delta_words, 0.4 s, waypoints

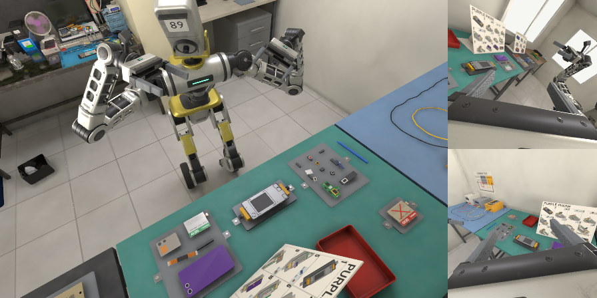R -166 354 541, 86 21 -46, -42 -20 -88, 110. L 133 461 755, -53 13 -83, -80 -40 45, 110. Base. Camera 763, -5 76 64, 100 7 0

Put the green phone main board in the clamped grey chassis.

R right 1 near 1 tipaway 0 L right 1 down 1 near 1 tipaway 0 B605503534
